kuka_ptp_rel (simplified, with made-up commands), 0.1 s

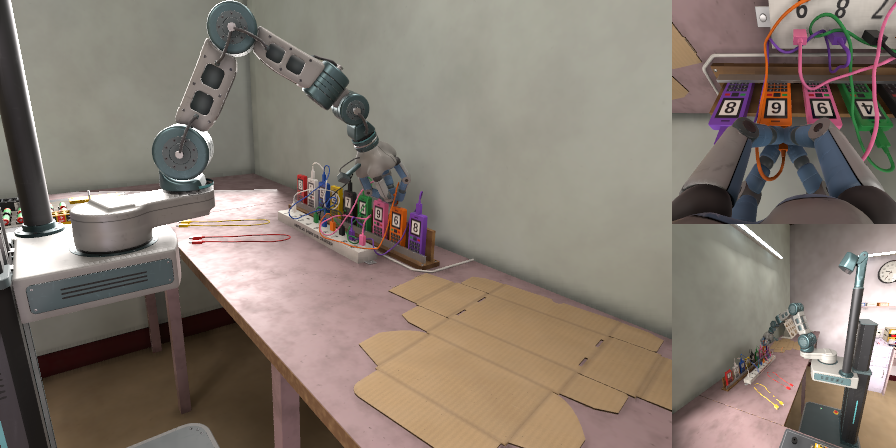R joints -14 38 18 111 -13 22 -62, 688 -101 149, 52 -1 -86, 61 70 36, 5, tips 0 -8 154, 7 0 154, 0 15 156, -17 0 157. Torso joints 574. Base. Camera -42 -921 416, 54 79 -30, 83 -56 1

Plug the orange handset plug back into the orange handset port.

PTP_REL {A1 0.00, A2 -0.10, A3 -0.45, A4 -0.30, A5 -0.01, A6 0.70, A7 0.24}
GRIP(0.0)
